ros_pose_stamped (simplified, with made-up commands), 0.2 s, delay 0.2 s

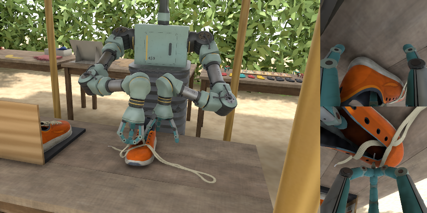R 536 -52 63, 19 -12 -98, 97 15 17, 0, tips 0 -6 134, 7 4 134, -6 4 135. L 380 51 37, 6 -7 -100, 27 96 -5, 142, tips 0 82 147, 70 -41 147, -71 -41 147. Base. Camera 1448 172 535, -94 -11 -32, -13 99 5
right_pose: {position: {x: 0.5360, y: -0.0521, z: 0.0630}, orientation: {x: 0.652, y: 0.750, z: 0.015, w: 0.111}}
right_gripper: {position: 0.0000}
right_thumb: {thumb_x: 0.0000, thumb_y: -0.0063, thumb_z: 0.1344}
right_index: {index_x: 0.0067, index_y: 0.0037, index_z: 0.1342}
right_middle: {middle_x: -0.0059, middle_y: 0.0037, middle_z: 0.1347}
left_pose: {position: {x: 0.3795, y: 0.0507, z: 0.0374}, orientation: {x: 0.136, y: 0.990, z: -0.031, w: 0.037}}
left_gripper: {position: 0.1421}
left_thumb: {thumb_x: 0.0000, thumb_y: 0.0824, thumb_z: 0.1470}
left_index: {index_x: 0.0705, index_y: -0.0407, index_z: 0.1465}
left_middle: {middle_x: -0.0707, middle_y: -0.0410, middle_z: 0.1467}
base: {forward: 0.0000, left: 0.0000, turn_left: 0.000}

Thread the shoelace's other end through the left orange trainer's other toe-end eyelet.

right_pose: {position: {x: 0.5336, y: -0.0498, z: 0.0604}, orientation: {x: 0.652, y: 0.750, z: 0.015, w: 0.110}}
right_thumb: {thumb_x: 0.0000, thumb_y: 0.0007, thumb_z: 0.1288}
right_index: {index_x: -0.0022, index_y: -0.0011, index_z: 0.1279}
right_middle: {middle_x: 0.0032, middle_y: -0.0022, middle_z: 0.1274}
left_pose: {position: {x: 0.3798, y: 0.0508, z: 0.0370}, orientation: {x: 0.136, y: 0.990, z: -0.030, w: 0.035}}
left_thumb: {thumb_x: 0.0000, thumb_y: 0.0826, thumb_z: 0.1467}
left_index: {index_x: 0.0707, index_y: -0.0410, index_z: 0.1467}
left_middle: {middle_x: -0.0712, middle_y: -0.0410, middle_z: 0.1468}
